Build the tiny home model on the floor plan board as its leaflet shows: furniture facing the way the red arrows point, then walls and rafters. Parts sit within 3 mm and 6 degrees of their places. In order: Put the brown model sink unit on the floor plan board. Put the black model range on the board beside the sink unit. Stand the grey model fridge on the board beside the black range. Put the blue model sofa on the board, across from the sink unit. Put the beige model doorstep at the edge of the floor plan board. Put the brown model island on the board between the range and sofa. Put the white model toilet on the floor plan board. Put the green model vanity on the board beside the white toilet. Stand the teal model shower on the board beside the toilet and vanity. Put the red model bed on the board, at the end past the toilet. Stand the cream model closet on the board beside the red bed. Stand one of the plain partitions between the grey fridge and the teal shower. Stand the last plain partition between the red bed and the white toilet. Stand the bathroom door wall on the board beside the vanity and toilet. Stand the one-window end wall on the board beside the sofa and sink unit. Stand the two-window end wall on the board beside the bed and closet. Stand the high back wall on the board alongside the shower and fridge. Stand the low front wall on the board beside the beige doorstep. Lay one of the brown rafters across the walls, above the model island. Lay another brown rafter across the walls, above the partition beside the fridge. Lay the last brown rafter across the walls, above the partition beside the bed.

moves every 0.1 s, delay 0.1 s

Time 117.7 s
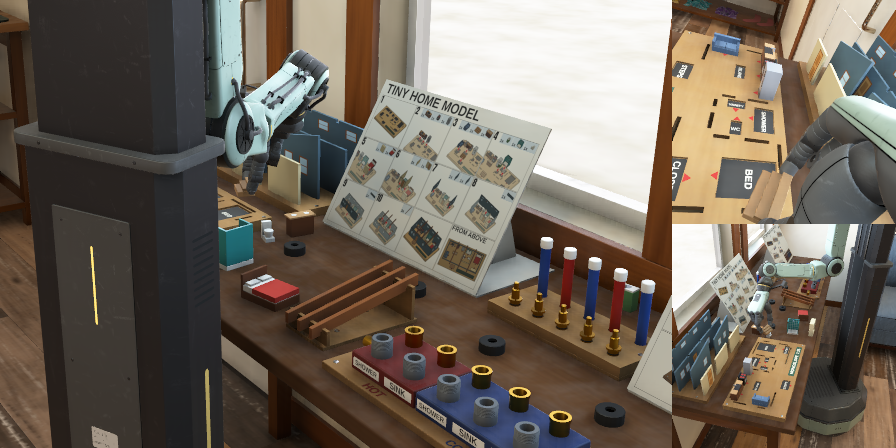C521 R454659725475596490477504597028t520523648i520588650m508554576r486551568e453606621

R451505523501492501500
R451504523501492501500
R451504523501492501500
R451505524501493501500
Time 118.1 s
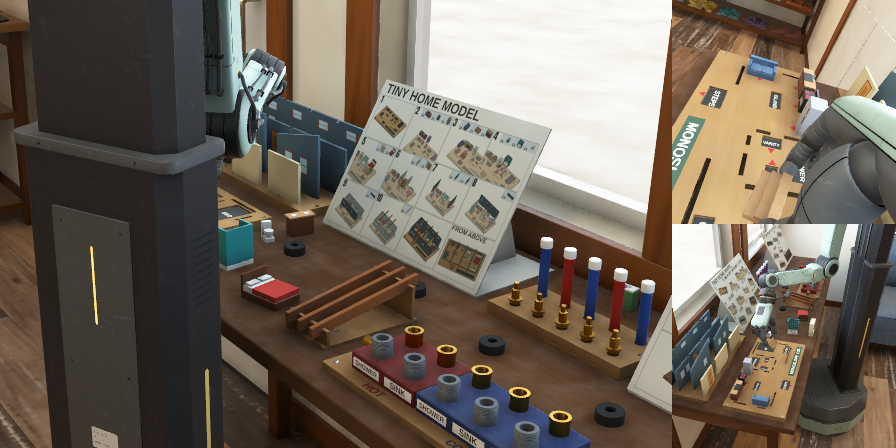C521 R432661735476596487465504594028t520523648i520588650m508554576r486551568e453605630

R451505523501493501500t500510499
R451505523501492501500
R452505523501492501500
R454505523501493501500
